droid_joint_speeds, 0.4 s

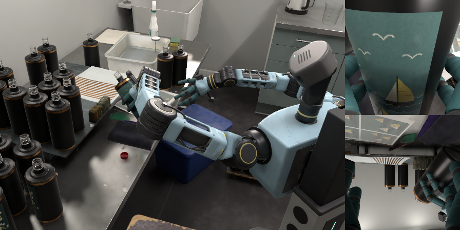R joints 84 16 -81 88 60 -39 -63, 582 148 154, 52 71 -47, -81 58 0, 112, tips 19 -66 131, 19 66 131, -19 66 131, -19 -66 131. L joints -35 122 35 99 -86 49 -35, 604 356 153, 61 0 -79, 28 -94 21, 73, tips 19 44 131, 19 -46 131, -19 -46 131, -19 45 131. Torso joints 506. Camera -479 790 885, 72 -41 -57, -47 -88 5

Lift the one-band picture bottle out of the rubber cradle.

[0.00, 0.00, 0.00, 0.00, 0.00, 0.00, 0.00, 0.00, 0.000, 0.000, 0.000, 0.000, 0.000, 0.000, 0.000, 0.000, 0.000, 0.000, 0.000, 0.000, -0.04, -0.23, -0.02, 0.22, -0.36, -0.59, -0.21, 0.47, 0.000, 0.000, 0.000, 0.000, 0.000, 0.000, 0.000, 0.000, 0.000, 0.000, 0.000, 0.000, 0.000]
